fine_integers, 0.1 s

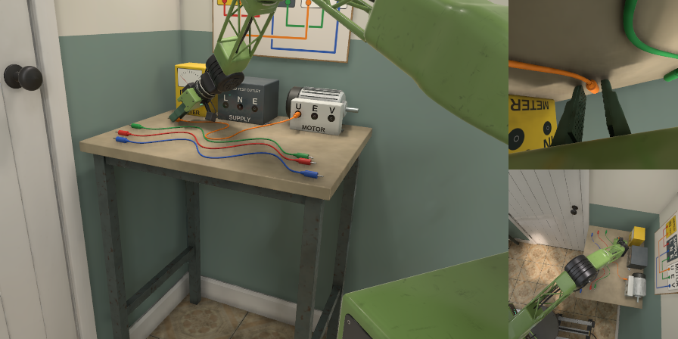R 1199 157 7, 55 50 -67, -68 74 0, 24. Base. Camera -90 436 336, 86 -37 -35, -39 -92 3
119876,15737,679,-8469,21745,3794,2407,0,0,0

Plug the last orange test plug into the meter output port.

119870,15732,691,-8461,21745,3796,7,-2,0,2
